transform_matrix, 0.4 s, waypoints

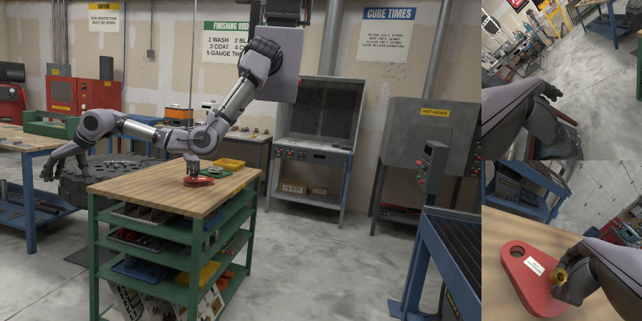R 428 -362 66, 0 0 -100, -69 73 0, 30, tips 15 25 124, 23 71 126, 5 70 125, -12 65 122, -32 66 109. L 593 424 220, 0 0 -100, -100 0 0, 96, tips 15 12 123, 26 -105 124, 5 -106 125, -16 -106 122, -40 -102 103. Base. Camera -73 1285 536, 14 -97 -21, -98 -16 9
right matrix: -0.728 -0.685 0.000 0.428 -0.685 0.728 0.001 -0.362 -0.001 0.001 -1.000 0.066; gripper: 0.030; thumb: 0.015 0.025 0.124; index: 0.023 0.071 0.126; middle: 0.005 0.070 0.125; ring: -0.012 0.065 0.122; little: -0.032 0.066 0.109
left matrix: 0.000 -1.000 0.000 0.593 -1.000 0.000 0.000 0.424 0.000 0.000 -1.000 0.220; gripper: 0.096; thumb: 0.015 0.012 0.123; index: 0.026 -0.105 0.124; middle: 0.005 -0.106 0.125; ring: -0.016 -0.106 0.122; little: -0.040 -0.102 0.103
base: 0.000 0.000 0.000

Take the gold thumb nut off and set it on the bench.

right matrix: -0.756 -0.654 0.000 0.428 -0.654 0.756 0.002 -0.362 -0.001 0.001 -1.000 0.076; gripper: 0.015; thumb: 0.017 0.045 0.118; index: 0.022 0.058 0.123; middle: 0.005 0.063 0.123; ring: -0.013 0.065 0.122
